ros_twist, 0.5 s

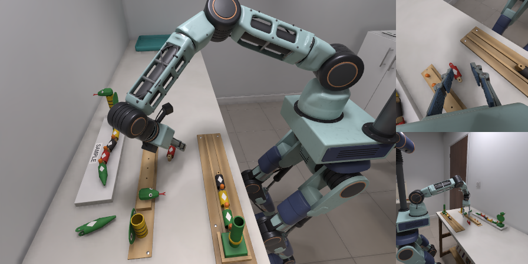R 514 -4 84, -31 -53 -79, -86 50 0, 52. Base. Camera 478 553 589, -7 -77 -63, -100 10 -1

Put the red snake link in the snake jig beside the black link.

twist: {linear: {x: 0.031, y: -0.031, z: -0.027}, angular: {x: -0.31, y: 0.12, z: 0.52}}
gripper: {position: 0.052}
cmd_vel: {linear: {x: 0.000, y: 0.000}, angular: {z: 0.000}}
